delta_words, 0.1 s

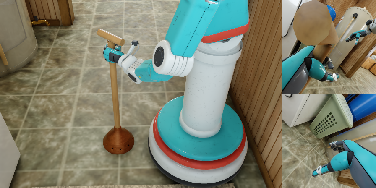R -251 405 991, 0 100 0, -100 0 -3, 63, tips 10 -8 81, 14 69 82, 3 70 83, -8 70 80, -19 69 68. L -107 499 820, -16 -4 99, 98 13 17, 4, tips 2 -3 81, 14 -13 61, 4 -21 49, -5 -18 47, -12 -18 48. Camera 986, 0 67 75, 100 0 0

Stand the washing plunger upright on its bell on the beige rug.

R right 0 tipaway 0 L up 8 near 1 tipaway 0 close 3t500494499i500501499m501498496r499498496l502499496
